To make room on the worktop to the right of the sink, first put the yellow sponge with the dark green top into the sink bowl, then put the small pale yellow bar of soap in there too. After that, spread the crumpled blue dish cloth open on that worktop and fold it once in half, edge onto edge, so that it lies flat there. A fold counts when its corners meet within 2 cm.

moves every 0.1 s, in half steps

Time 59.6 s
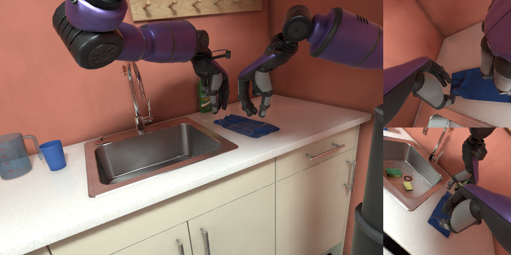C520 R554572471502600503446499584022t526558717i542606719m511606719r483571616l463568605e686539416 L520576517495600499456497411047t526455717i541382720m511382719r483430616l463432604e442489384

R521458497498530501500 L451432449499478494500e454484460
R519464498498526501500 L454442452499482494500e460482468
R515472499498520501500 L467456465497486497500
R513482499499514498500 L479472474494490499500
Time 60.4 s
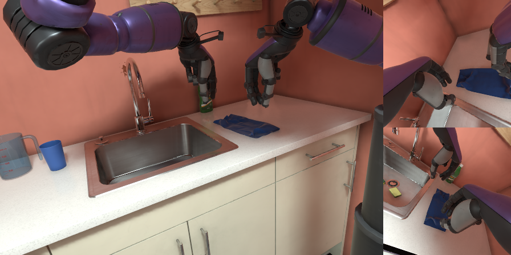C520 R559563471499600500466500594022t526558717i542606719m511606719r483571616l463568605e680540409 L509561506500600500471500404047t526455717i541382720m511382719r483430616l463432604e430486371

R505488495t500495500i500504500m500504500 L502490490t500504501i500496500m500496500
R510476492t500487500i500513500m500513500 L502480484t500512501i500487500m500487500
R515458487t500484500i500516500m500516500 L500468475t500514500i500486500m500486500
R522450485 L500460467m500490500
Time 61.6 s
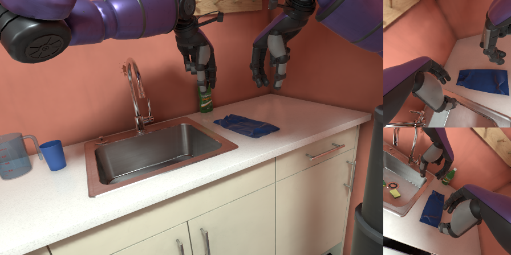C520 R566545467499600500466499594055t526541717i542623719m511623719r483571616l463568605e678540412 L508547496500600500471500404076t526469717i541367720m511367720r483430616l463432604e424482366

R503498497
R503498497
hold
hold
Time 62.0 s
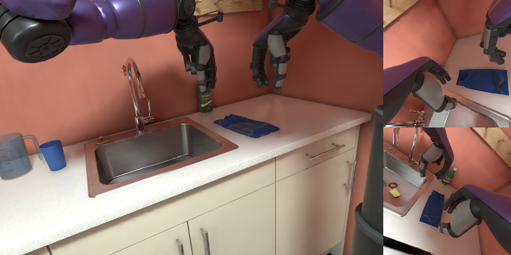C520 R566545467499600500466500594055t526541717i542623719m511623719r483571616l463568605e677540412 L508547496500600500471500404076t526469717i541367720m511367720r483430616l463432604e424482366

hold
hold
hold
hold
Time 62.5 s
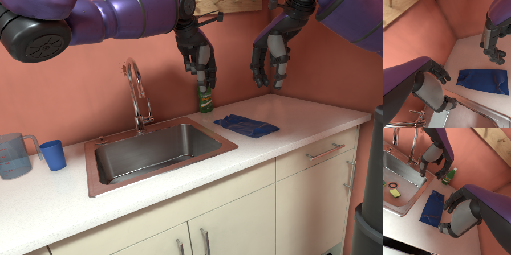C520 R566545467499600500466500594055t526541717i542623719m511623719r483571616l463568605e677540412 L508547496500600500471500404076t526469717i541367720m511367720r483430616l463432604e424482366

done
